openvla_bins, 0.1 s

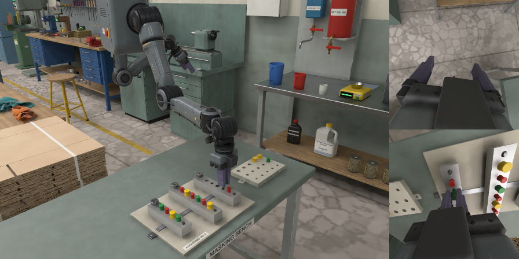R 103 185 1158, 2 92 39, -71 29 -64, 14. L -37 -375 2014, 52 65 55, 44 35 -83, 94. Base. Camera 1526, -2 -92 -39

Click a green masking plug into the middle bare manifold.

128 128 128 128 128 128 0 128 128 128 128 128 128 255 128 128 128
